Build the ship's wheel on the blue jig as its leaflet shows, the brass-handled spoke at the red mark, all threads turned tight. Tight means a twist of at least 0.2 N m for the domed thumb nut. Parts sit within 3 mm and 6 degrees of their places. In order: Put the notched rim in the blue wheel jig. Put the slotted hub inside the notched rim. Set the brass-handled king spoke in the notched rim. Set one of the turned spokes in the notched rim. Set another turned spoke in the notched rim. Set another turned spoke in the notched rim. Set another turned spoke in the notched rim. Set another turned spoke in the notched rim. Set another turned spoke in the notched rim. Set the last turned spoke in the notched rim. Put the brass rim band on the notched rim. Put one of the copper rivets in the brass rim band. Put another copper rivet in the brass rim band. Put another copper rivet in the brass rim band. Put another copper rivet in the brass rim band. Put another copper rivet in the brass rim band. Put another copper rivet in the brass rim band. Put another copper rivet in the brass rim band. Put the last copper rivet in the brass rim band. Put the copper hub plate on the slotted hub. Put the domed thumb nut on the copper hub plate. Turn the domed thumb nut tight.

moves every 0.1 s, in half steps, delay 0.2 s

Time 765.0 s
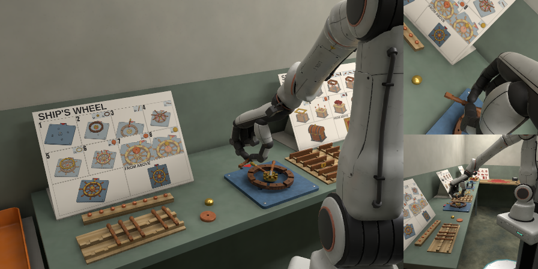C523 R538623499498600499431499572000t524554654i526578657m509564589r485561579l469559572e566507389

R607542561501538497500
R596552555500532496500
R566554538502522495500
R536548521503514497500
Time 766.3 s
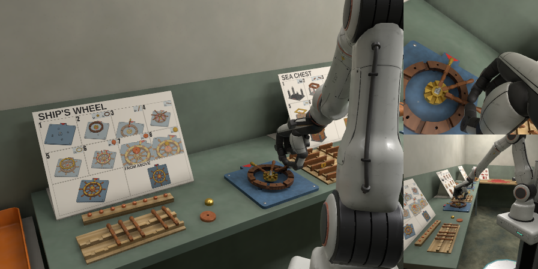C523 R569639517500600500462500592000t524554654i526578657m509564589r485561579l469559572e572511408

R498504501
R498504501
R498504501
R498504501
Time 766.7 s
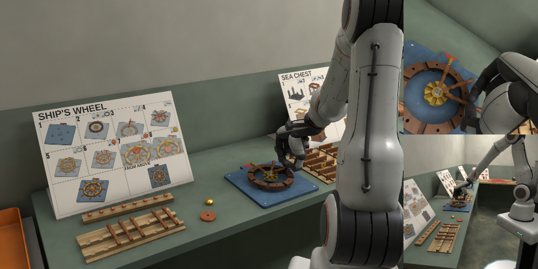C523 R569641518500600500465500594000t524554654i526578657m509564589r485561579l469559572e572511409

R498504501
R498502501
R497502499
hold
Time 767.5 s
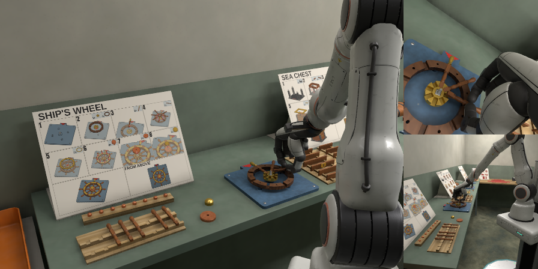C523 R568642518500600500465500594000t524554655i526578657m509564589r485561579l469559572e572512410

hold
hold
R497500499
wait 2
R497500499
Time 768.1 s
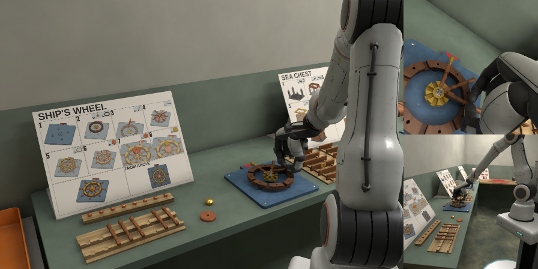C523 R568642518500600500465500594000t524554655i526578657m509564589r485561579l469559572e572512410

R496500502
hold
hold
hold
R498500496
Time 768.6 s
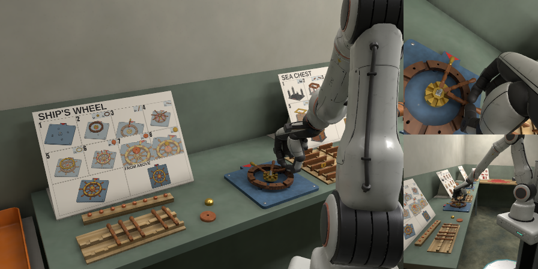C523 R568642518500600500465500594000t524554655i526577657m509564589r485561579l469559572e572512410

R500500496
R502500495
hold
hold
R499500498
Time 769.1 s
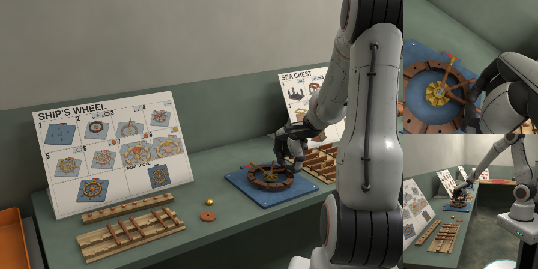C523 R568642518500600500465500594000t524554655i526577657m509564589r485561579l469559572e572512410

R498500501
hold
hold
hold
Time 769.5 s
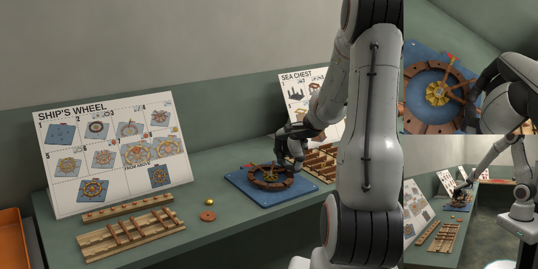C523 R568642518500600500465500594000t524554655i526577657m509564589r485561579l469559572e572512410

Rt501503499i500497499
Rt500499500i500499500
Ri500501500
Rt500498500i500502500
Rt500497500i500504500
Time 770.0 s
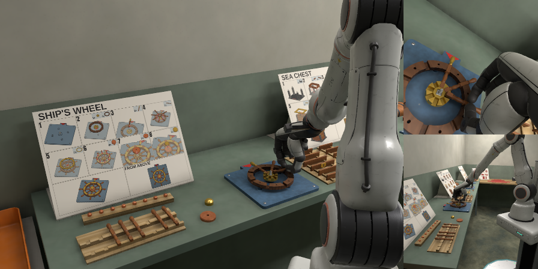C523 R568642518500600500465500594000t524553655i526577657m509564589r485561579l469559572e572512410

Rt500497500i499504500
Ri499505501
hold
Ri500503501
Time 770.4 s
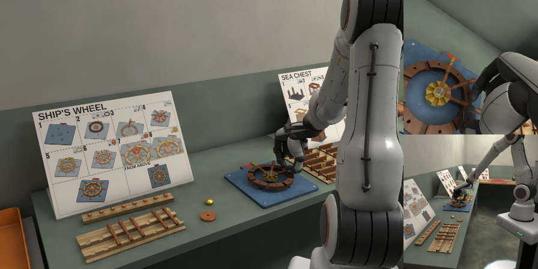C523 R568642518500600500465500594001t524550655i526581656m509564589r485561579l469559572e572512410

Rr501500500l499500500
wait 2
R497482497
R488466492500496500500
R458464475500486500500m500499506r500499502l500500503
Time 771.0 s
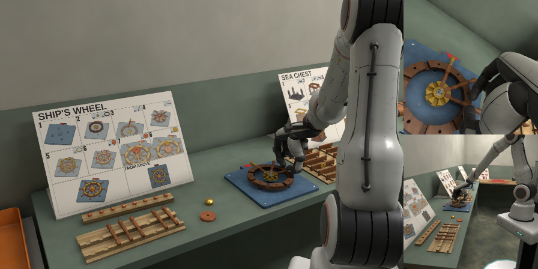C523 R568642518500600500465500594003t524550655i526583657m509564589r486561579l468559572e572512410

R427470456500474500500m500499508r499497509l502498507
R405478442500466500500m500499508r499499507l502497509
R391484435500460500500i500499500m500500509r500499504l501499504
R388488432498458501500m500500503r500500503l500500502
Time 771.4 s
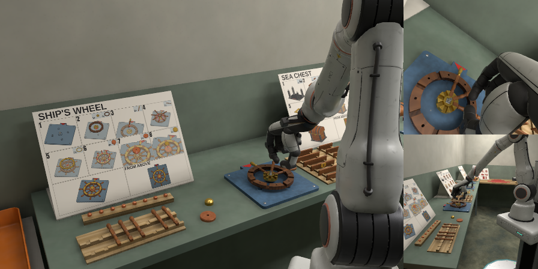C523 R562636514500600500458500591003t524550655i526584657m509563592r486560581l468559574e569509403

R385490431498456501500m500500503l501500502
R385494431499456503500m500500503r500500503l501500502
R385496431497458503500m500499505r500500503l501500502
R386496433497458503500m499500503l500500502
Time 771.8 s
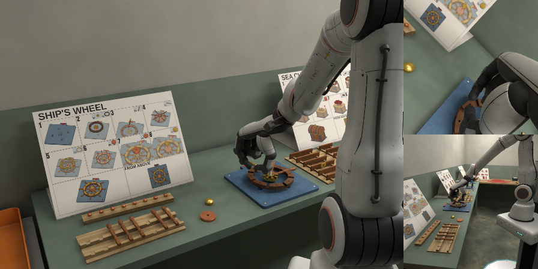C523 R535633499502600501430500571002t524550655i526583657m509562600r486559589l469557581e566508394

R384498430497456503500r500499502
R384502430497456503500m500500501r500499502l500499501
R388502432497458503500l501499501
R386502433497458503500r500499501l501499501
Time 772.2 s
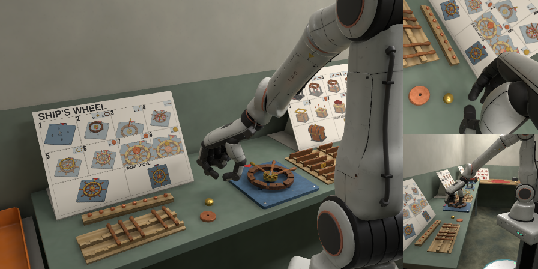C523 R510632483502600501411501545002t524550655i526583657m509562605r486558592l469557583e564507391

R386502433499458503500
R384506430499458503500
R387508431498458505500
R386510433498458505500
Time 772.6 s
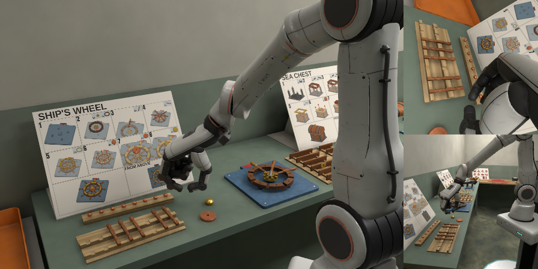C523 R486633468502600501401502514001t524550655i526583657m509561605r486557594l470555585e559508395

R386512433497458503500
R391518435497460503500
R402522439498464505500
R426526454498472505500
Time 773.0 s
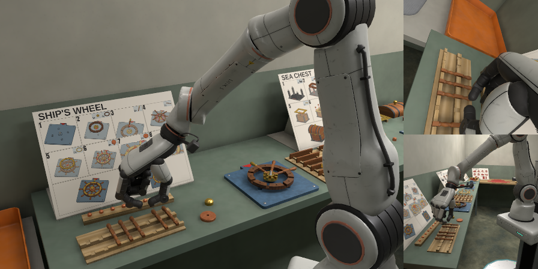C523 R461635453502600501402502482002t524550655i526583657m509561605r486557594l470555585e548511401

R454528472500482504500
R479518488
hold
R502498499
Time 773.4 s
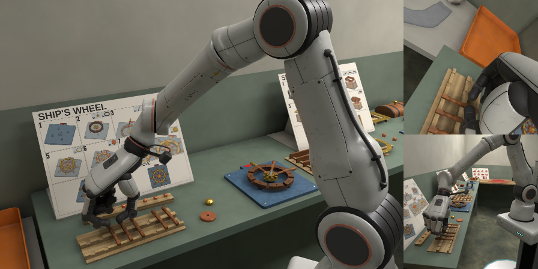C523 R445640444501600501408502462002t524550655i526583657m509561606r486557594l470555585e536516406

R502500499498500501500
hold
hold
hold
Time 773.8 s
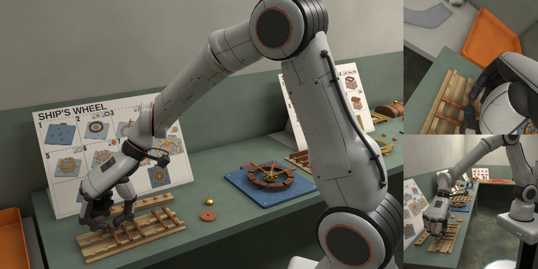C523 R443642443500600500408500460002t524550655i526583657m509561606r486557594l470555585e536516407

hold
R504496500
hold
hold
hold
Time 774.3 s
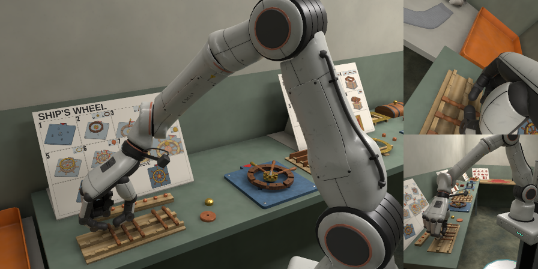C523 R443642443500600500408500460002t524550655i526583657m509561606r486557594l470555585e536516407

R503502501
R504506500
R504508500
R504508500
R504508498
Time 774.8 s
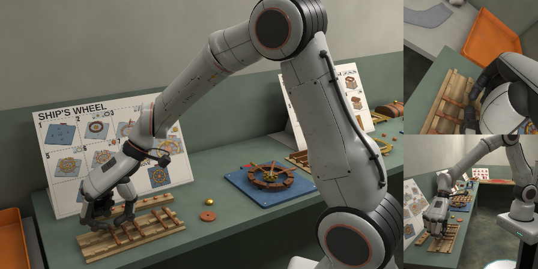C523 R444642443500600500408500460002t524550655i526583657m509561606r486557594l470555585e536517407

R504508498
R502508499
R502506499
R502504499
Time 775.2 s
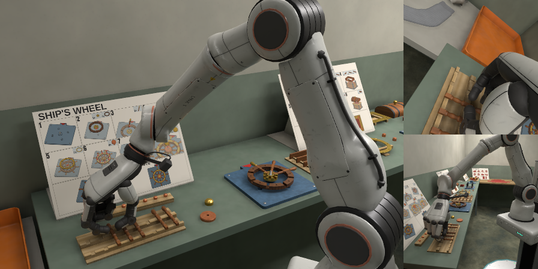C523 R444645443500600500408500460002t524550655i526583657m509561606r486557594l470555585e535517408

hold
R502498499
hold
hold
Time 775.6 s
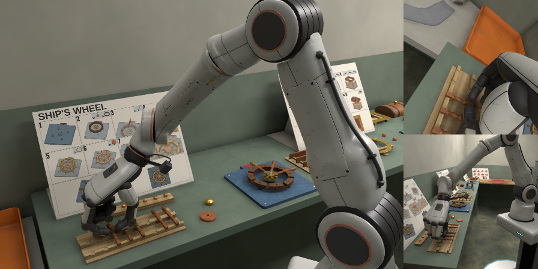C523 R444646443500600500408500460001t524550655i526583657m509561606r486557594l470555585e534517408

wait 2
Rt501500500
Rt501501500i500498500
Rt500505500i500494500
hold
Rt500504500i501494499
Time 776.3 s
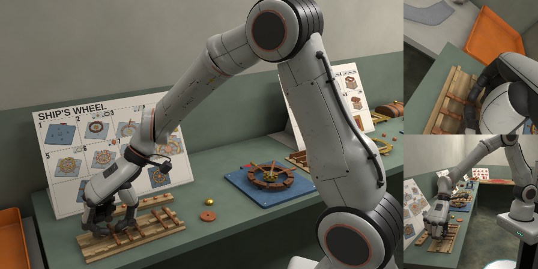C523 R444646443500600500408500460000t525550655i526582657m509561606r486557594l470555585e534517408

Rt500504500i501495499
Rt500499500i500499499
Rt500501498i500497498m500500499
Rt501503497i501495497m500500496r500501496l500501497
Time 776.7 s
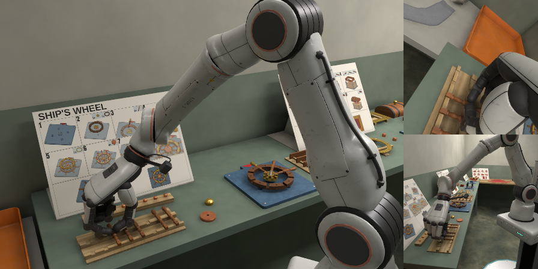C523 R444646443500600500408500460000t524555655i526578658m509561605r486557594l470555585e534517408

Rt501506497i501494497m500499495r500500496l501501496
Rm500500495r500500496
R502488499i501494497m500500495r500500496l501501496
R504474500m500500495r500500496
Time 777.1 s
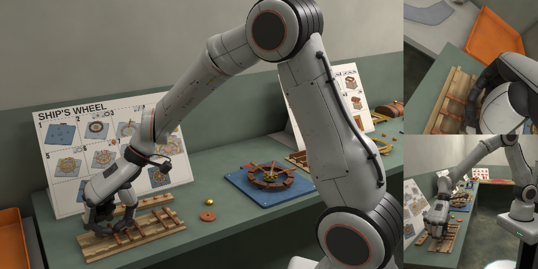C523 R444646443500600500408500460000t524554655i526577657m509561601r486557590l470556581e534517408

R519454507500508500500m500500496r500501496l500501497
R539434518500520500500m500500496r500501496l500501497
R569430530500536500500m500500496r500501496l500501497
R597438544500550500500m500500496r500501496l500501497
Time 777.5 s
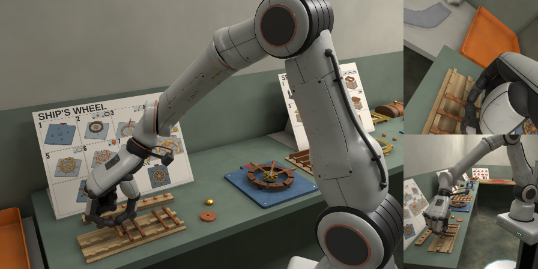C523 R447639444500600500406500465000t524554655i526577657m509561595r486558585l470557577e538515406

R614450553498560501500
R620462555499564498500m500502498r499502498l500501498
R620472555498566496500
R623478558500566496500
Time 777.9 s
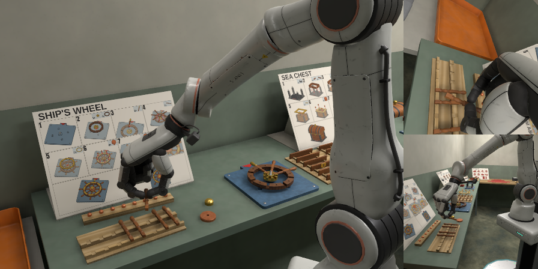C523 R468626455498600499400498503000t524554655i526577657m509562591r486559581l469559574e556508393

R623486558500564496500m500501499r500501499
R623490558500566496500
R626496559502568495500
R624498560502566495500
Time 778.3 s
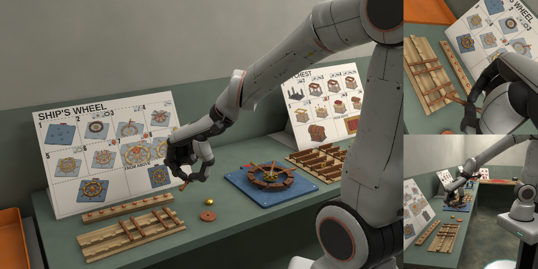C523 R494621467498600498414499552000t524554655i526577657m509564589r486560580l469559573e568507378

R621502559502564495500
R618506556502562495500
R610510553502558495500
R602512550502554495500
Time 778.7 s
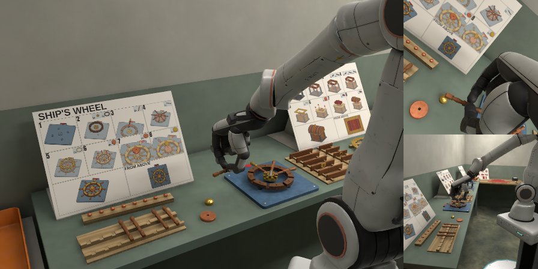C523 R521621480498600499450500587000t524554655i526577657m509564589r486561580l469559573e571508368

R597514548499552494500
R593516545499548494500
R592520544502548495500
R587524542502546495500
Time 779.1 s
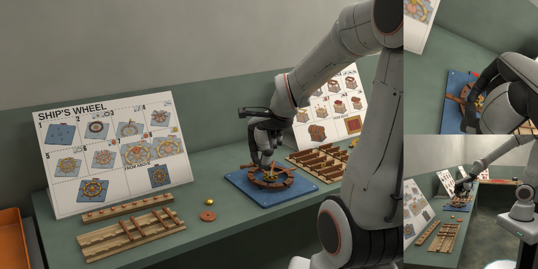C523 R543624491498600499489501599000t524554655i526577657m509564589r486561580l469559573e569507370

R586534540502546495500
R584542541500544496500
R568546533500536496500
R545550521502524495500
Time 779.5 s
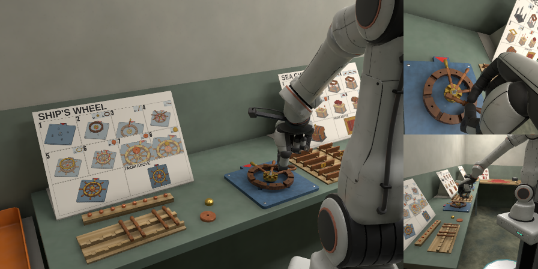C523 R561631500498600499524501597000t524554655i526577657m509564589r486561580l469559573e567507380

R520534511502512495500
R506514504
R500500500
hold
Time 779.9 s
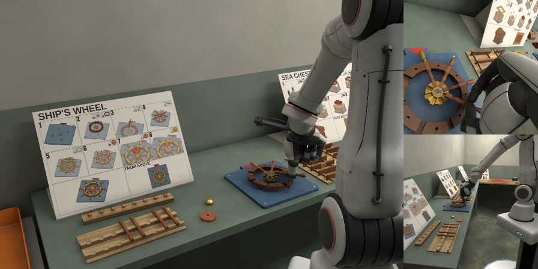C523 R570639504499600499539501592000t524554655i526577657m509564589r486561580l469559573e566507393

hold
hold
hold
R497500499
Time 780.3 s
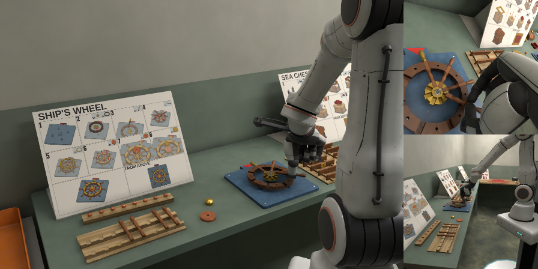C523 R570639504500600500538500592000t524554655i526577657m509564589r486561580l469559573e566508393

hold
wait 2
R500502500500502500500
R500504500500506500500
R498504501
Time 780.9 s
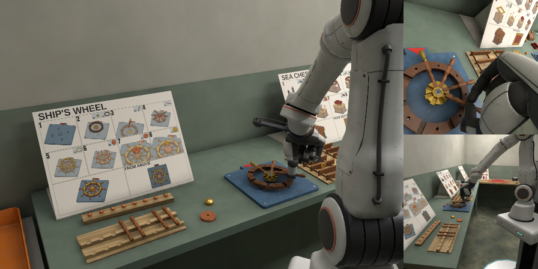C523 R570639504500600500538500592000t524554655i526577657m509564589r486561580l469559573e566508393

R498504501
R500504500
R501504502
R501504502
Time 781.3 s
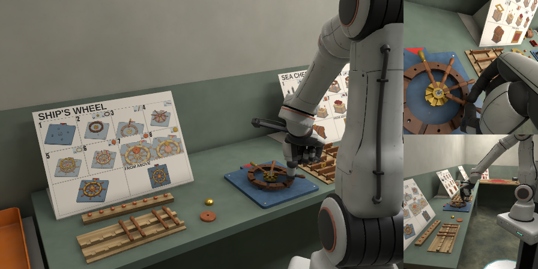C523 R569640505500600500541500591000t524554655i526577657m509564589r486561580l469559573e566508395

R501504502
R500504500
R497502499
hold
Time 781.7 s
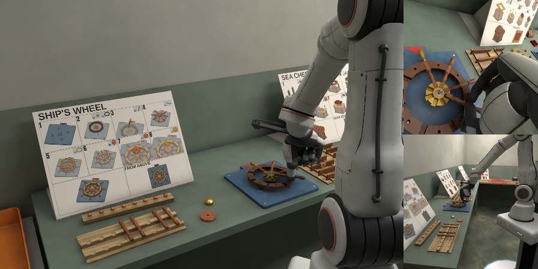C523 R570642505500600499541500591000t524554655i526577657m509564589r486561580l469559573e566508396

R499500498
hold
hold
Rt502505498i501496498
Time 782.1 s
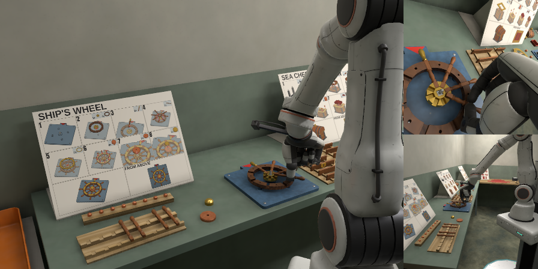C523 R569642505500600500541500591000t524554655i526577657m509564589r486561580l469559573e566508396

Rt500502499i500499499
Rt500499500i500501500
Rt500498500
Rt500497500i500502500
Rt500496500i499506500m500499506r500499502l501498503
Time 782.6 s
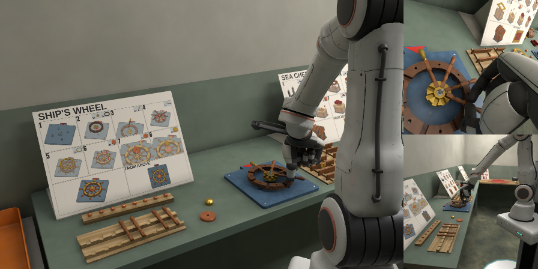C523 R569642505500600500541500591000t524554655i526578657m509564589r486561580l469559573e566508396

Rt500498500m500499508r500497509l500498504
Rm499499508l501497508
Rr500499504l500499505
Rm500500503r500500503
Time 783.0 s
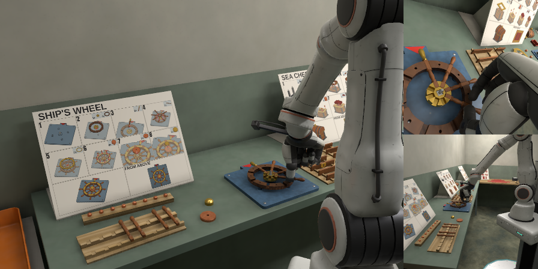C523 R569642505500600500541500591002t524550655i525583657m509563596r486558586l469557576e566508396

Rm500500503r500500503l501500502
Rm500500503l501500502
Rm500500503r500500503l501500502
R499496498m500500503l500500502
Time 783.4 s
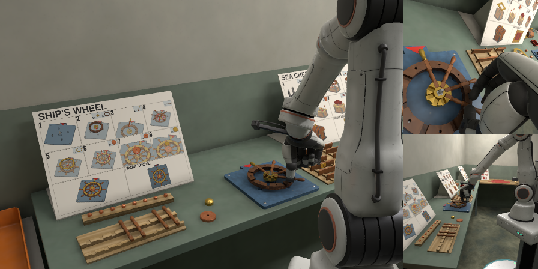C523 R569642505500600500541500591002t524550655i525584657m509562600r486558590l469556581e566508396

R499482498m500500503l500499502
R494464496500496500500m500500503
R474444486500484500500r500500501
R451438474500472500500
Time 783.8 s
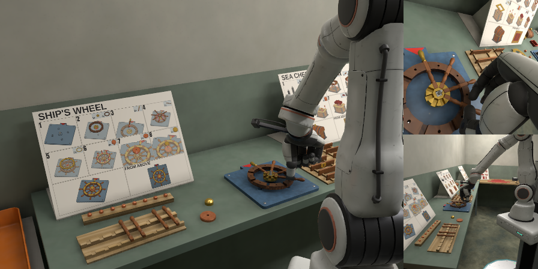C523 R569641505500600500541500591002t524550655i525584657m509562603r486558593l469556584e566508395

R432446467500462500500
R424462464500456500500
R422472463498454501500
R421478461499454503500
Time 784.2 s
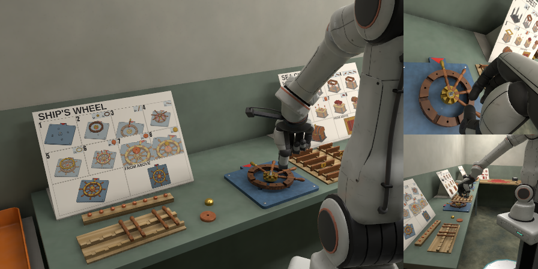C523 R560629500501600500523500597002t524550655i525584657m509562605r486557594l469555584e567507381

R419482462499454503500
R418486460499454503500
R413488458497452503500
R411490459497450503500
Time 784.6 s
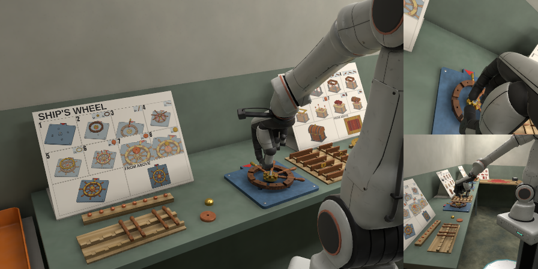C523 R541623491502600501484499599002t524550655i525584657m509562605r486558594l469555584e569507371

R405492455497446503500
R399494452497442503500
R391496449497438503500
R385500445497436503500
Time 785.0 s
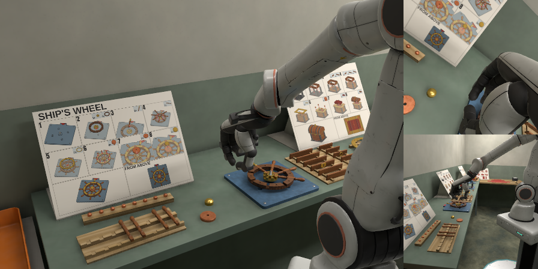C523 R521621481502600501447501585002t524550655i525584657m509562605r486558594l469555584e570507369

R381504442498432505500
R382508444498432505500
R384512443497434503500
R384518443497434503500
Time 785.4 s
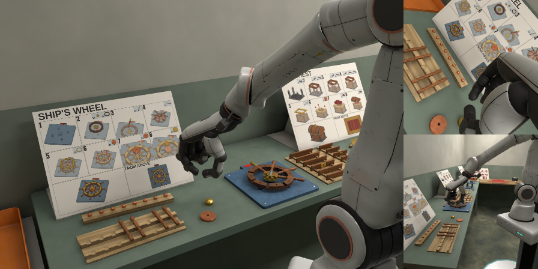C523 R500621471502600501416501554002t524550655i525584657m509562605r486558594l469555584e570507375

R385524445495434504500
R387532446495434504500
R393542448497438503500
R401556453497444503500
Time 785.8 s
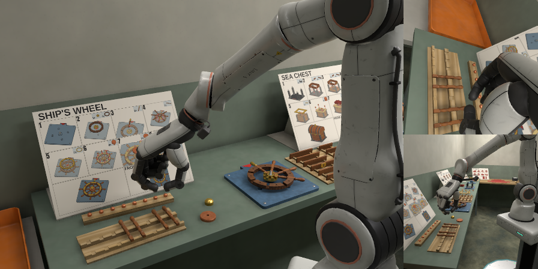C523 R474625458502600501400502506002t524550655i525584657m509562605r486558594l469555584e560507389

R425562461497456503500
R457558478498474505500
R482542489498488505500
R497520497
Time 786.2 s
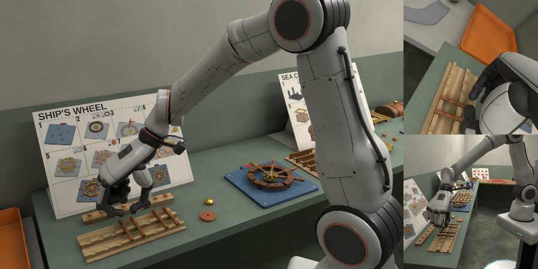C523 R452637447502600501407502462002t524550655i525584657m509562605r486558594l469555584e543513404

hold
hold
hold
hold
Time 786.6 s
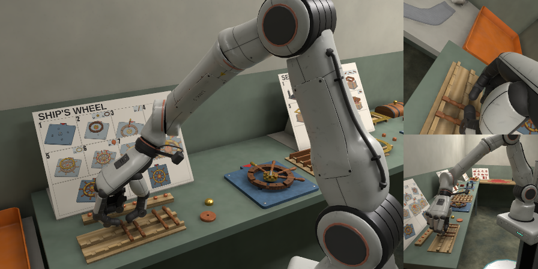C523 R450642447500600500408500460002t524550655i525584657m509562605r486558594l469555584e539515407

hold
R504498500
hold
hold
hold
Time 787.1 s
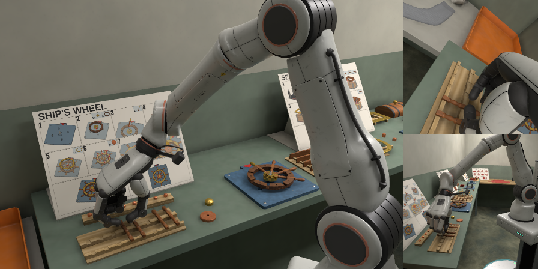C523 R451642447500600500408500460002t524550655i525584657m509562605r486558594l469555584e539515407

R502500499
R502504499
R502508499
R504510498
R504508498
R502508499500502500500
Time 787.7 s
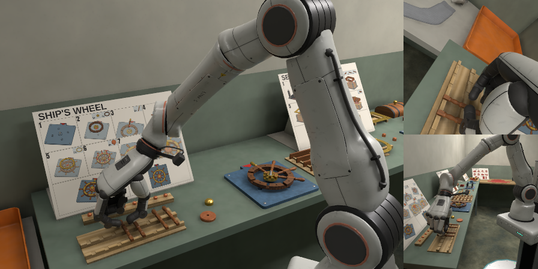C523 R451643447500600500408500460002t524550655i525584657m509562605r486558594l469555584e539516408

R500508500
R502508499500500500500
R502506499
hold
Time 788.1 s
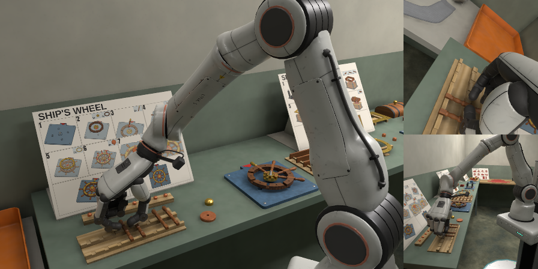C523 R451645447500600500408500461002t524550655i525584657m509562605r486558594l469555584e538516408

R502498499
hold
hold
hold
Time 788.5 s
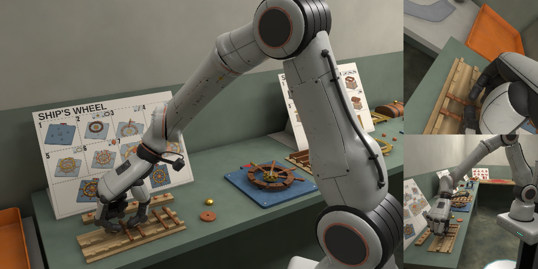C523 R451646447500600500408500460002t524550654i525584657m509562605r486558594l469555584e537516409

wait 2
Ri500499499
Rt500504500i500494499
hold
Rt500504500
Rt500503500i500495500
